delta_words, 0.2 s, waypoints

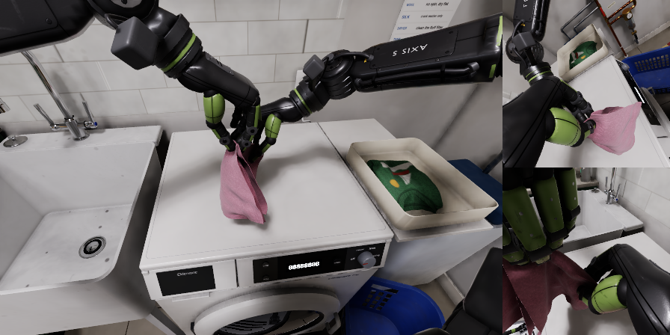R -1 287 351, -32 81 -49, -85 -2 52, 0, tips 16 43 122, 21 58 125, 5 59 124, -12 55 122, -27 57 109. L -26 209 289, 0 100 1, -97 0 -25, 0, tips 15 -41 123, 22 -55 125, 4 -56 124, -12 -51 122, -28 -53 109. Base. Head -18 42. Camera 1318, 0 67 74, 100 0 0

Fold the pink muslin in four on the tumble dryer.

R left 7 up 2 away 12 tipaway 4 ccw 4 tipright 1 close 1t500506498i499495499m500498499r500500500l500500500 L left 7 down 6 away 2t501491497i499507497m500502499r500500500l500500500 B500500500
